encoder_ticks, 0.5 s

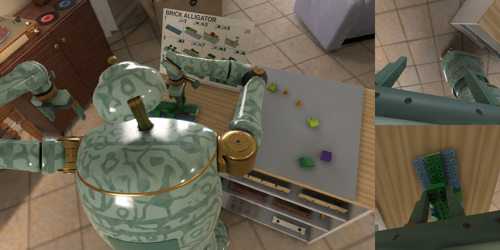R joints 107 20 -77 110 -139 129 144, 495 -42 78, 1 -1 -100, -98 20 -2, 30. L joints 55 127 -9 140 162 -101 65, 335 354 196, 0 0 -100, 0 -100 0, 110. Torso joints 104. Base. Camera -162 -183 857, 56 11 -82, 5 -99 -11
3261,2276,1177,3298,470,3519,3684,30,2670,3489,1947,3636,3890,900,2787,110,104,0,0,2048

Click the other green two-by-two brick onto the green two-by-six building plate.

3241,2269,1174,3299,460,3504,3695,20,2670,3488,1947,3636,3890,900,2787,110,104,0,0,2048
